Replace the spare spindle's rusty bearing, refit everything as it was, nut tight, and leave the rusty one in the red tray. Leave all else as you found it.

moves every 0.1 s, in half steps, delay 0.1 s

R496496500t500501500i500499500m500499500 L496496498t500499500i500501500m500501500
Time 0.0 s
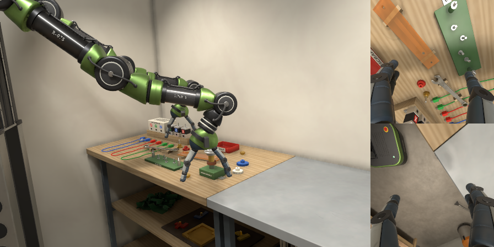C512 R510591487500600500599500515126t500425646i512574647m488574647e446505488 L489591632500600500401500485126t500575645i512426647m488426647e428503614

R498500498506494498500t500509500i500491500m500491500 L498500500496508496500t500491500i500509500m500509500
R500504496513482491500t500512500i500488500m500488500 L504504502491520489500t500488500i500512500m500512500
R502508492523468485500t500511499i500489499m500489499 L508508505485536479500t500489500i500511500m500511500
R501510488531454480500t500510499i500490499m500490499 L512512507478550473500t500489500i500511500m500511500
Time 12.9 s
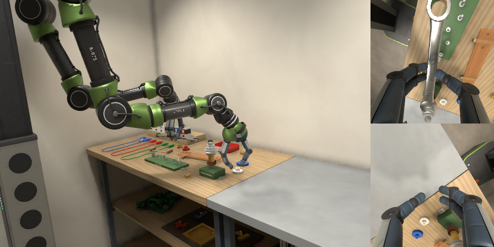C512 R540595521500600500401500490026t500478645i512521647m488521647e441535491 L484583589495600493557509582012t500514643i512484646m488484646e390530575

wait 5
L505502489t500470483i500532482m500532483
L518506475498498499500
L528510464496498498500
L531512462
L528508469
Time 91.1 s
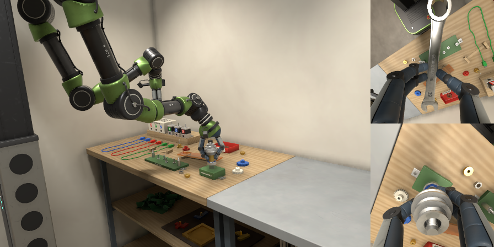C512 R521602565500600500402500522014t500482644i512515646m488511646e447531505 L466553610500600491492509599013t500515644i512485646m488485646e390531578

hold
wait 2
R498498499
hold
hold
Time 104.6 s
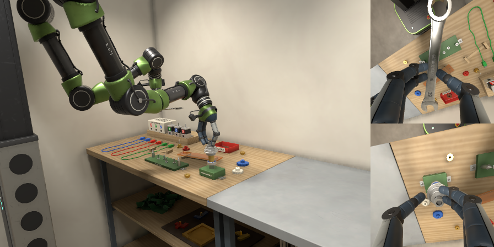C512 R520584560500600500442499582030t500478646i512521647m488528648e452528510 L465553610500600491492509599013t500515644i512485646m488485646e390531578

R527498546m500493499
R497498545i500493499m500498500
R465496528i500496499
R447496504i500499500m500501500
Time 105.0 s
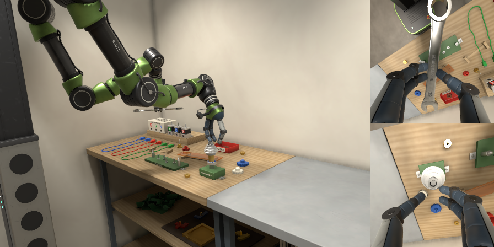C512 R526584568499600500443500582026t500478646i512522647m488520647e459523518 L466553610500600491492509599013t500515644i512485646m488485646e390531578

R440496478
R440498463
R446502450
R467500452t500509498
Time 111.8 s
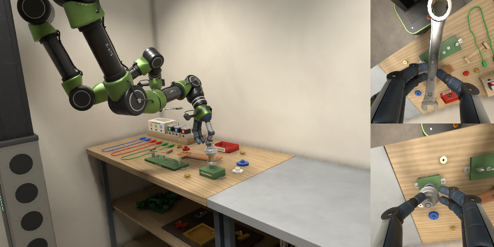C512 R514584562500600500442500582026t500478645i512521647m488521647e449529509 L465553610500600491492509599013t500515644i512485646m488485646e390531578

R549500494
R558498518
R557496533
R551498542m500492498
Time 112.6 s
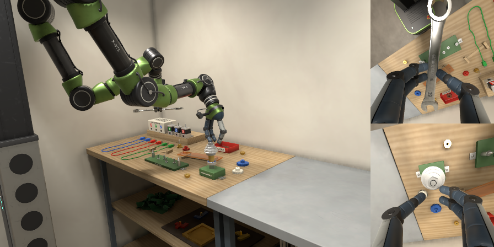C512 R526584568499600500443500582025t500478645i512522647m488520646e459523518 L466553610500600491492509599013t500515644i512485646m488485646e390531578

R438498477
R438498462
R446504450
R467510447
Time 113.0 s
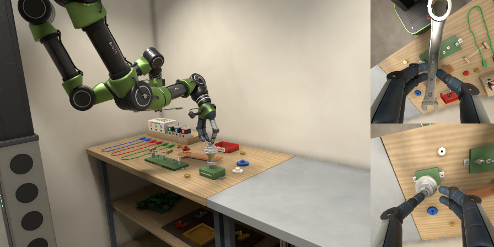C512 R518583567501600500442500582027t500476645i512521647m488521647e452527514 L466553610500600491492509599013t500515644i512485646m488485646e390531578

R503504457
R530500470
R549498494
R559498516
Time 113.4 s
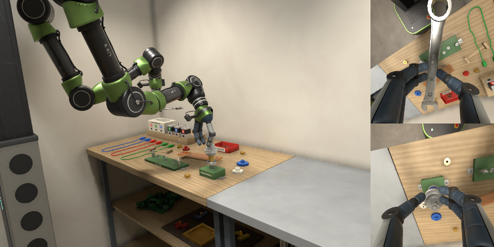C512 R516584559500600500442500582026t500478645i512521647m488521647e449530508 L465553610500600491492509599013t500515644i512485646m488485646e390531578

R557496533m500498499
R557498542m500491498
R536500541m500492498
R516500536i500493498m500498499
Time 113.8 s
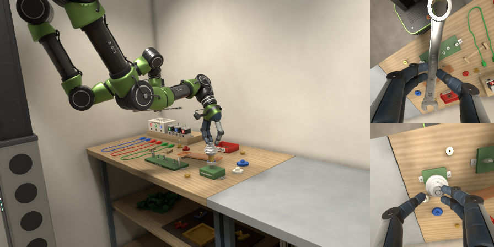C512 R525584564499600500442499581030t500478645i512527648m488523647e457525515 L465553610501600491492509599013t500515644i512485646m488485646e390531578

R498498523i500496499
Ri500499500m500501501
hold
hold
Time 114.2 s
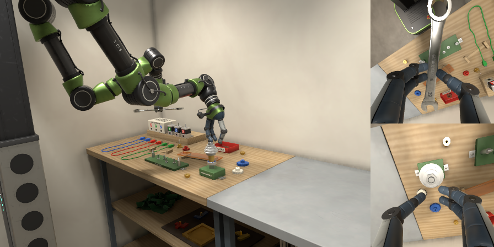C512 R527584569499600500443500582025t500478645i512521646m488520646e459523519 L466553610500600491492509599013t500515644i512485646m488485646e390531578

hold
hold
hold
hold
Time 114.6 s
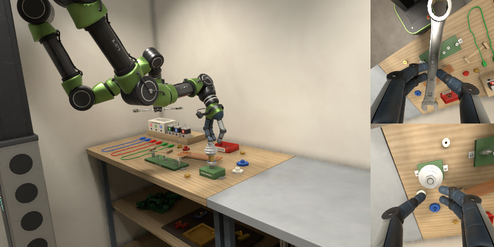C512 R527584569499600500442500582025t500478645i512521647m488521647e459523519 L465553610500600491492509599013t500515644i512485646m488485646e390531578

R498500499
hold
hold
hold
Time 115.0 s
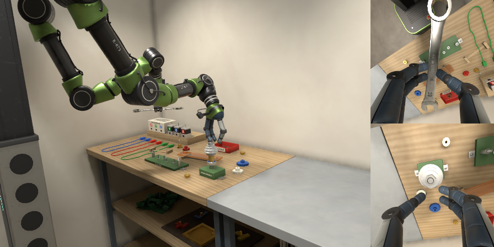C512 R527584569499600500443500582025t500478645i512521647m488521647e459523519 L466553610500600491492509599013t500515644i512485646m488485646e390531578

hold
R499480497
R500462496 L499498497
R501446485 L501506485
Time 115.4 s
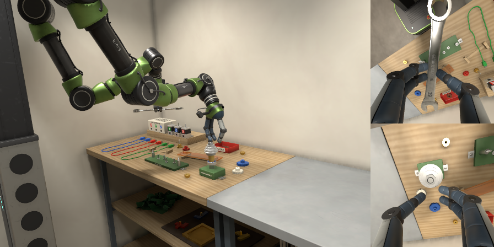C512 R527583569499600500443500582025t500478645i512521647m488521647e459523519 L466553610500600491492509599013t500515644i512485646m488485646e390531578

R501448470 L504516469500502500500
R507472443 L510530445
R511504419 L518542424501504498500
R515534397 L523552409499504497500
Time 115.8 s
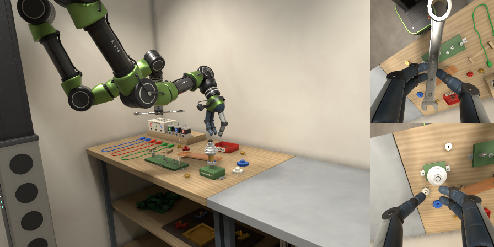C512 R528576563500600500443499582025t500478645i512521647m488521647e458524516 L467557604500600491493509599013t500515644i512485646m488485646e389531576

R516550386 L524556401499506497500i500530484m500530484
R517556384 L523558398
R517556384 L523560398499506497500
R517556384 L523560398
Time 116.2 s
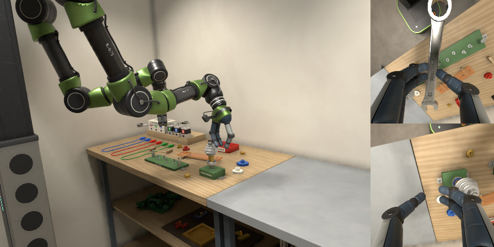C512 R532584543499600500442499582025t500478645i512521647m488521647e454529505 L472568586501600491496509600013t500515644i512485646m488485646e388532571

R514556385 L524560401499506497500
R514554390 L523556405
R513550398 L519550412498504499500
R510540418 L514538432498504499500
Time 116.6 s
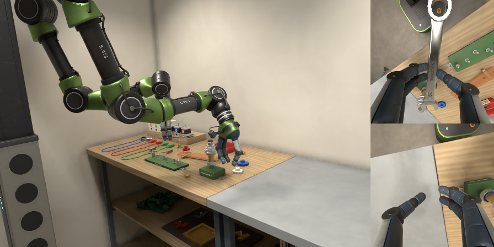C512 R535595522499600501442499582025t500478645i512521647m488521647e450532496 L477579568502600491499509600013t500515644i512485646m488485646e390531567

R506526441 L511526452
R502514468 L505514476
L500504491
hold
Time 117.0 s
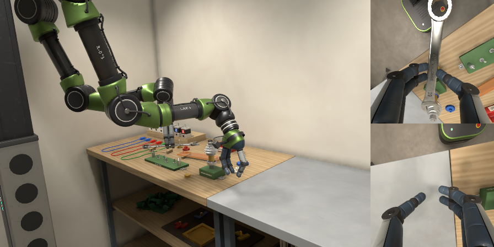C512 R537600512499600501442499582025t500478645i512521647m488521647e448533492 L479584560501600491500509600013t500515644i512485646m488485646e393530564

hold
hold
hold
hold
R496496500 L498498499
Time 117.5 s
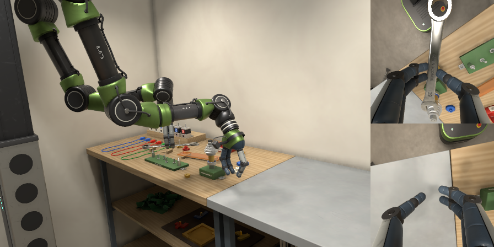C512 R537600512499600500442499582025t500478645i512521647m488521647e448533492 L479584560502600491501509600013t500515644i512485646m488485646e393530564

R495496502
R495496502
hold
hold
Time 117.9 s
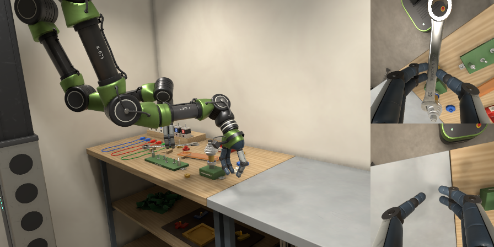C512 R537600512499600500443499582025t500478645i512521647m488521647e448533492 L479584560502600491501509600013t500515644i512485646m488485646e393530564

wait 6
L516500503504500497500
L532504506508500497500
L547506509508500497500
L550508510507500499500
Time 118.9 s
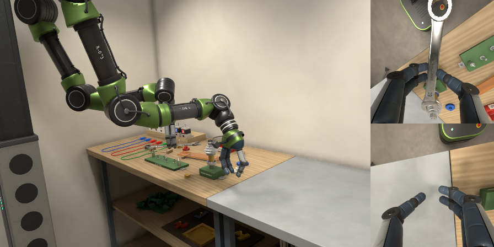C512 R536599512499600500442499582025t500478645i512521647m488521647e448533492 L482584561502600493501507600013t500515644i512485646m488485646e396529563

L546504511505500498500
L535500510
L525498507
L521496508
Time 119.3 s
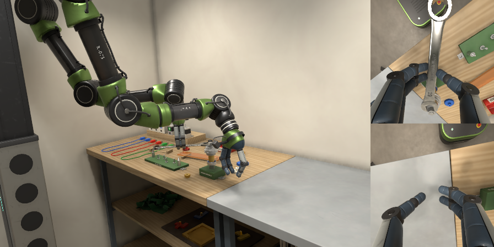C512 R537600512499600500443499582025t500478645i512521647m488521647e448533492 L491586562503600496501504600013t500515644i512485646m488485646e404525562

L519496507
L515498505
L510498502
hold
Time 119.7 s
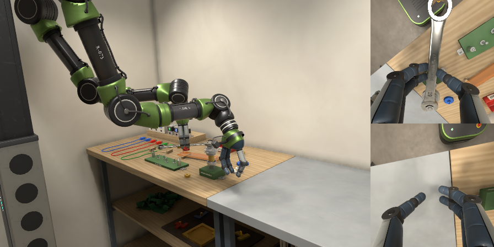C512 R536599512499600500442499582025t500478645i512521647m488521647e448533492 L495586564503600496501504600013t500515644i512485646m488485646e408523562

hold
hold
L501496503501502498500
L499496506500506500500
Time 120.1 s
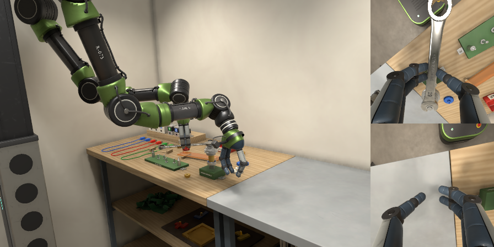C512 R536599512499600500442499582025t500478645i512521647m488521647e448533492 L495586564503600496501504600013t500515644i512485646m488485646e408522562

L500496509500510500500
L501496512500514500500
L500498513501514498500
L500496513499516497500
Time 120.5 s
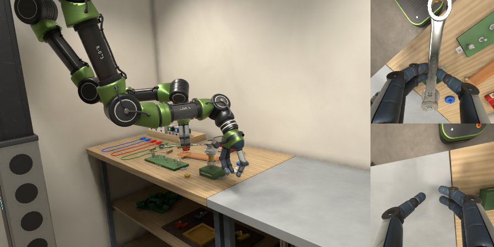C512 R536599512499600500442499582025t500478645i512521647m488521647e448533492 L495586565502600496506504600013t500515644i512485646m488485646e408523563

L502496514499516497500
L502496514501516498500
L502496514501516498500
L502496514500514500500
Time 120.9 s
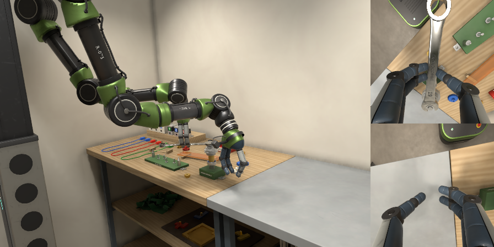C512 R536599512499600500443499582025t500478645i512521647m488521647e448533492 L495586567502600496515504599013t500515644i512485646m488485646e406524564

L502498514500514500500
L503498512500512500500
L502496510499512497500
L503496508499510497500
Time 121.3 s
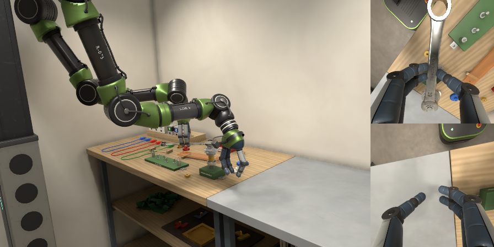C512 R536600512499600500443499582025t500478645i512521647m488521647e448533492 L496586570502600496524503597012t500515644i512485646m488485646e405525565

L503496508499508497500
L503496508500508500500
L503496508500508500500
L503496508500508500500
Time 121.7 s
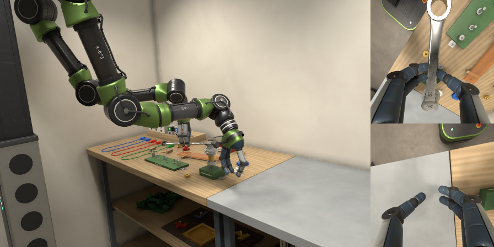C512 R536599512499600500442499582025t500478645i512521647m488521647e448533492 L496586571502600496529504596012t500515644i512485646m488485646e404525565

L503496508501508498500
L503496508501508498500
L502496505501508498500
L502496505
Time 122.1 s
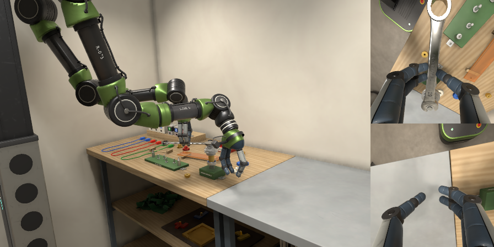C512 R536599512499600500442499582025t500478645i512521647m488521647e448533492 L496586572501600496533503594012t500515644i512485646m488485646e404525566

L502498505498506499500
L503498508498508499500
L503496508501508498500
L504496506501508498500
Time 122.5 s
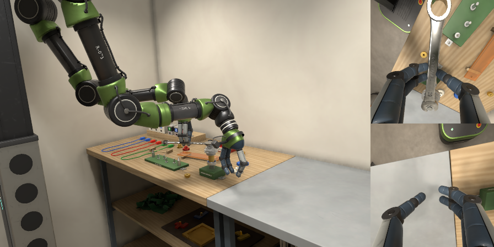C512 R536599512499600500442499582025t500478645i512521647m488521647e448533492 L497586573501600495537504593012t500515644i512485646m488485646e403525566

L504496506501508498500
L503496508498508499500
L505496509498506499500
L499498502501500498500t500469483i500531483
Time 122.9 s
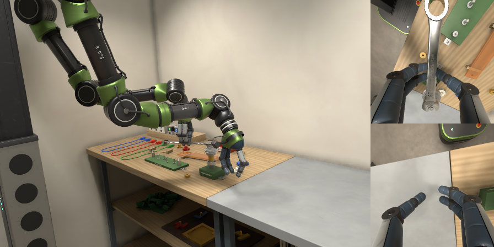C512 R536599512499600500443499582025t500478645i512521647m488521647e448533492 L497586573501600495541504591012t500515644i512484646m488485646e403526567

hold
L498496499501500498500
hold
L499496502
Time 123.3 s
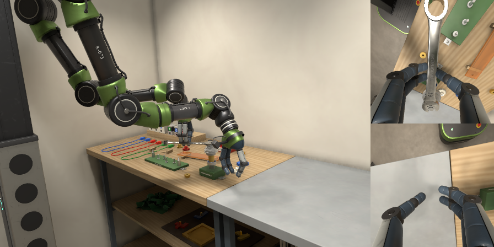C512 R537600512499600500442499582025t500478645i512521647m488521647e448533492 L497586573501600496541504591013t500515644i512484646m488485646e403526567

hold
L501496503500504500500
L503496504500506500500
L505496504501508498500
hold
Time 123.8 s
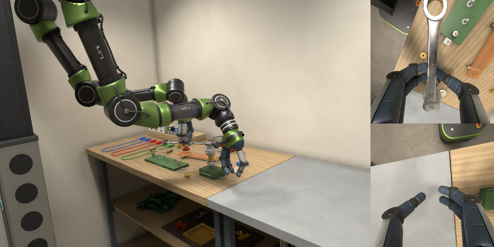C512 R536599512499600500442499582025t500478645i512521647m488521647e448533492 L497586573501600495543504590013t500515644i512484646m488485646e403526567

hold
hold
L500496496500490500500
L498494486500480500500
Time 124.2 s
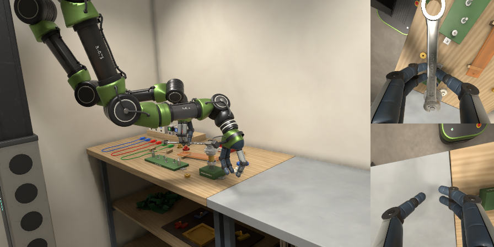C512 R536599512499600500442499582025t500478645i512521647m488521647e448533492 L497586573501600495544504590013t500515644i512484646m488485646e402526567

L496494485501482498500
hold
L499496493
hold
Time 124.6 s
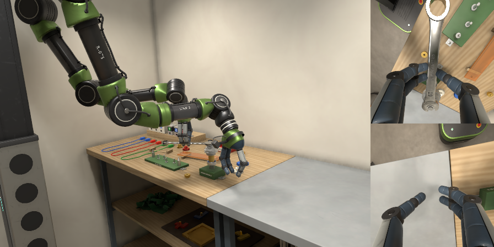C512 R537599513499600500442500582025t500478645i512521647m488521647e448533492 L496586572502600496535503593013t500515644i512485646m488485646e403526566

hold
L492496498
L482496500
L471498502
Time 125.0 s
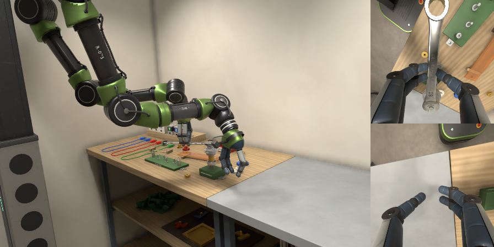C512 R536599512499600500443499582025t500478645i512521647m488521647e448533492 L496586572502600496535503594013t500515644i512485646m488485646e403526566

L463498503
L461498504
L463494505
L472484507
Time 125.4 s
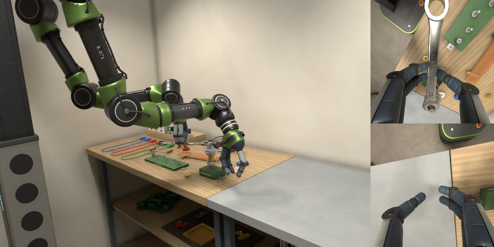C512 R537600512499600500443499582025t500478645i512521647m488521647e448533492 L491586572502600496535503593013t500515644i512485646m488485646e397528566

L483474517
L485482542500502500500
L477498567499504502500
L469514594500506500500
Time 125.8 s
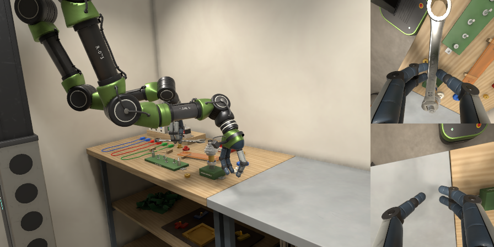C512 R536600512499600500442499582025t500478645i512521647m488521647e448533492 L488583575502600496536503593013t500515645i512485646m488485646e394530567

L463524611502506501500
L461526621503508499500
L459528624502508501500
L460528623503508499500
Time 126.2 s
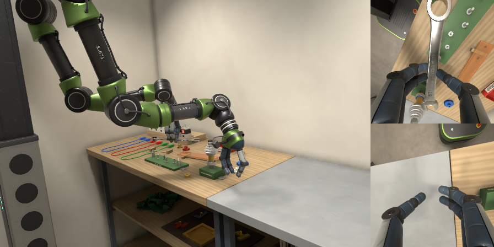C512 R537599512499600500443499582025t500478645i512521647m488521647e448533492 L482586594501600496540503592013t500515645i512485646m488485646e388532572

L460530623503506499500
L460530623503506499500
L460528623502508501500
L460528623503508499500
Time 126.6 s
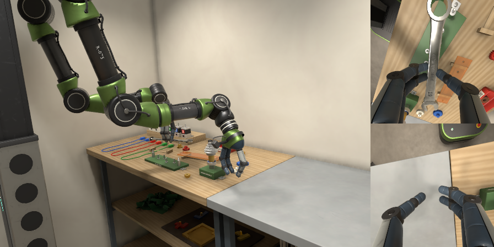C512 R536600512499600500442499582025t500478645i512521647m488521647e448533492 L475592616501600497544503590013t500515645i512485646m488485646e384533577

L460528623503508499500
L460528623504506500500
L460528623504506500500
L460528623503508499500
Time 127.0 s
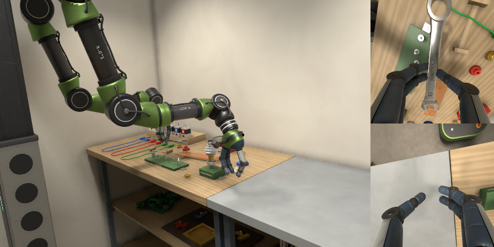C512 R536599512499600500443499582025t500478645i512521647m488521647e448533492 L468598638500600498548502588013t500515645i512485646m488485646e384532583

L462532619503508499500
L468546602502506501500
L474560578502504501500
L483562545
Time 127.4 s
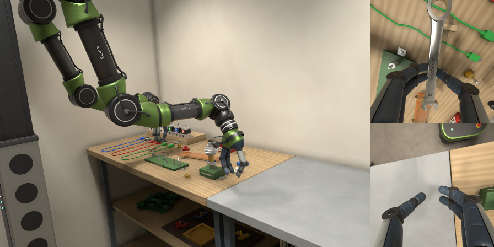C512 R536599512499600500442499582025t500478645i512521647m488521647e448533492 L462605660500600499552501585013t500515645i512485646m488485646e387530592

L491552520
L496538503
L498524499
L499512497
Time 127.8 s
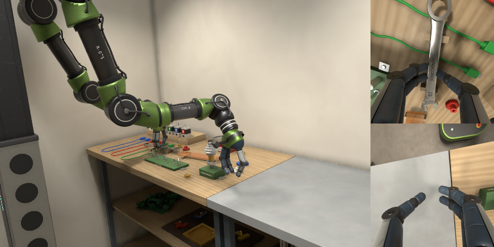C512 R536599513499600500442500582025t500478645i512521647m488521647e448533492 L459615666500600499553501585013t500515645i512485646m488485646e390527597

hold
L498500499
hold
hold
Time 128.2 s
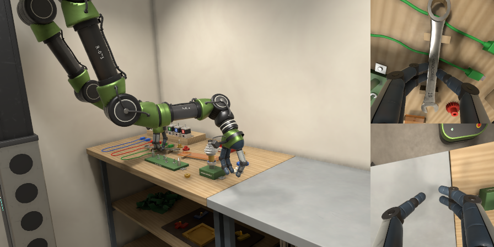C512 R536599512499600500442500582025t500478645i512521647m488521647e448533492 L460617666500600499553501585013t500515645i512485646m488485646e391526598

Lt500483492i500516493m500516493
Lt500501500i500501500m500501500
Lt500501500i500499500m500499500
Lt500502500i500497500m500498500
Lt500503500i500497500m500497500
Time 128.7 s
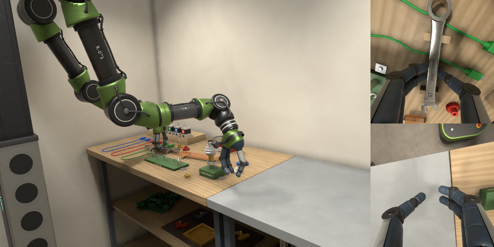C512 R536599512499600500442499582025t500478645i512521647m488521647e448533492 L460617666500600499553501585017t500518645i512483646m488483646e391526598

L498500499t500508500i500492500m500492500
Lt500508500i500492500m500492500
hold
hold
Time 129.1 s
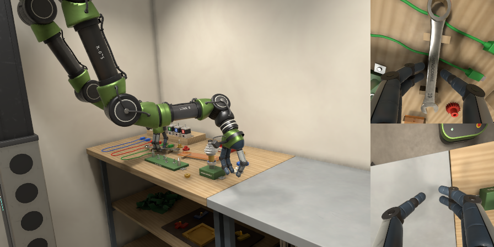C512 R536599512499600500443500582025t500478645i512521647m488521647e448533492 L460617666500600499553501585032t500525645i512476646m488476646e391526598

hold
hold
L498496499
L498486499
L498470499
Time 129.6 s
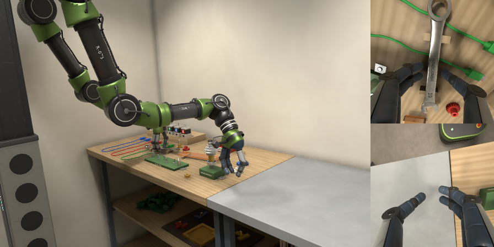C512 R536599512499600500443500582025t500478645i512521647m488521647e448533492 L460617666500600499553501585035t500527645i512474646m488474646e391526598

L498450499
L497428496
L497422496
L497432496
